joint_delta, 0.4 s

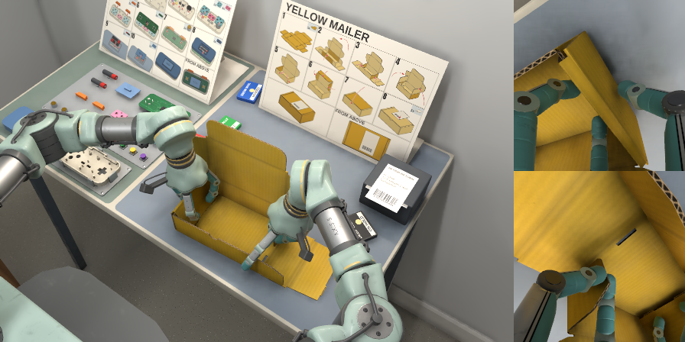R joints 82 31 -81 86 -119 101 92, 546 -114 37, -5 24 -97, -35 91 24, 59, tips 0 0 142, 86 50 137, -3 12 144. L joints 76 27 -72 97 -141 117 122, 519 88 39, 4 -12 -99, -7 99 -12, 44, tips 0 30 147, 26 -15 147, -26 -15 147. Torso joints 292. Base. Camera 24 -425 1015, 52 36 -78, 57 -82 0

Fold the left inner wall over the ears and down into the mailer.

R499499499498500499499503t500512492i500500500m508484492 L527470441452492536477501t500500500i501500500m500500500 B500500500
